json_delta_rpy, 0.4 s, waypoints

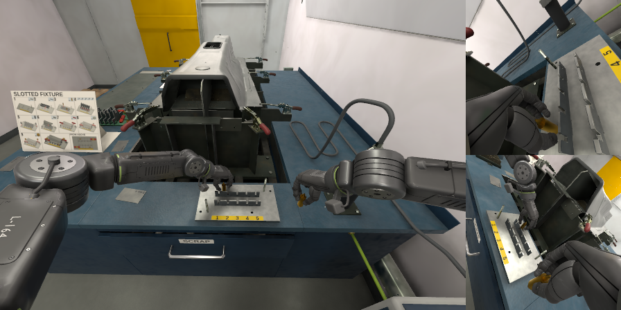R 422 -186 937, 0 0 -100, 87 50 0, 7, tips 12 29 104, 20 48 105, 4 50 105, -8 36 47, -19 35 43. L 584 35 792, 5 -3 -100, -49 87 -6, 24, tips 12 -21 105, 20 -57 105, 5 -58 105, -8 -34 51, -18 -34 46. Base. Head 0 40. Camera 139 -1 1331, 76 0 -65, 0 -100 0

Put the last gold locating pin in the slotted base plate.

{"right": {"position": {"x": 2.1, "y": 4.2, "z": -0.8}, "rotation": {"roll": 0.0, "pitch": 0.0, "yaw": 1.5}, "grip": 0.00, "thumb": {"thumb_x": 1.1, "thumb_y": 16.7, "thumb_z": -5.9}, "index": {"index_x": -1.5, "index_y": -7.0, "index_z": -2.8}, "middle": {"middle_x": 0.1, "middle_y": -9.9, "middle_z": -4.8}, "ring": {"ring_x": -0.1, "ring_y": -0.7, "ring_z": 0.6}, "little": {"little_x": 0.3, "little_y": 0.0, "little_z": 0.0}}, "left": {"position": {"x": -0.3, "y": -0.3, "z": 7.3}, "thumb": {"thumb_x": 0.2, "thumb_y": 0.3, "thumb_z": 0.1}, "index": {"index_x": 0.0, "index_y": -0.4, "index_z": 0.1}, "middle": {"middle_x": 0.0, "middle_y": 0.1, "middle_z": -0.1}, "ring": {"ring_x": 0.0, "ring_y": 0.4, "ring_z": 3.3}, "little": {"little_x": 0.8, "little_y": 0.9, "little_z": 2.9}}, "base": {"forward": 0.0, "left": -0.2, "turn_left": 0.0}, "head": {"pan": 0.1, "tilt": 0.0}}
